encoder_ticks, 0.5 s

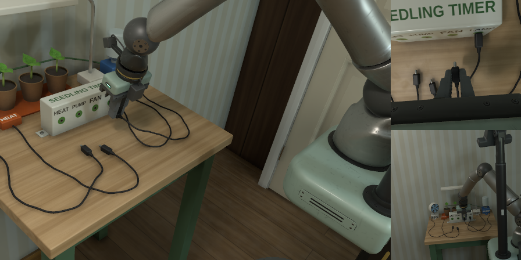R joints -45 42 -8 95 -7 32 43, 528 351 851, 25 0 -97, 3 -100 1, 13. Torso joints 496. Camera -85 917 1390, 46 -69 -56, -74 -64 18
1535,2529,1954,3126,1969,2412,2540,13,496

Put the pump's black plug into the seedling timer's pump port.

1525,2630,1958,2966,1979,2470,2559,0,496
